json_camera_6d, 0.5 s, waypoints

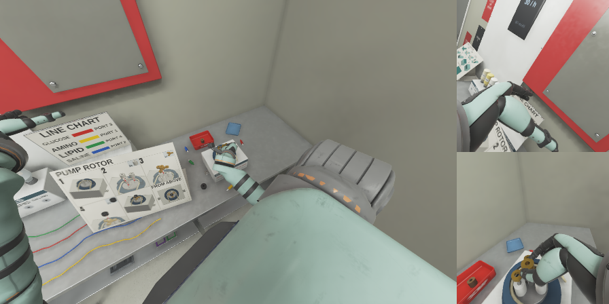R -19 -25 742, -44 -9 89, 81 -46 36, 10, tips 13 24 104, 13 55 105, 6 38 53. L -398 -77 317, 9 -63 77, 99 1 -11, 81, tips 13 10 103, 18 -89 104, 3 -89 105. Base. Head -45 52. Camera 724, 0 -62 -79
{"right": {"position": [-0.019, -0.025, 0.742], "rotation": [-0.374, -0.885, -0.279, 0.814, -0.457, 0.358], "gripper": 0.010, "thumb": [0.013, 0.024, 0.104], "index": [0.013, 0.055, 0.105], "middle": [0.006, 0.038, 0.053]}, "left": {"position": [-0.398, -0.077, 0.317], "rotation": [-0.058, -0.775, -0.629, 0.994, 0.012, -0.106], "gripper": 0.081, "thumb": [0.013, 0.010, 0.103], "index": [0.018, -0.089, 0.104], "middle": [0.003, -0.089, 0.105]}, "base": [0.000, 0.000, 0.000], "head": [-0.784, 0.903]}

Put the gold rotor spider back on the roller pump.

{"right": {"position": [-0.018, -0.018, 0.752], "rotation": [-0.373, -0.885, -0.278, 0.815, -0.456, 0.359], "gripper": 0.000, "thumb": [0.014, 0.035, 0.101], "index": [0.015, 0.045, 0.102], "middle": [0.006, 0.037, 0.053]}, "left": {"position": [-0.397, -0.077, 0.317], "rotation": [-0.058, -0.775, -0.629, 0.994, 0.012, -0.107], "gripper": 0.081, "thumb": [0.013, 0.010, 0.103], "index": [0.018, -0.089, 0.104], "middle": [0.003, -0.089, 0.105]}, "base": [0.000, 0.000, 0.000], "head": [-0.782, 0.901]}
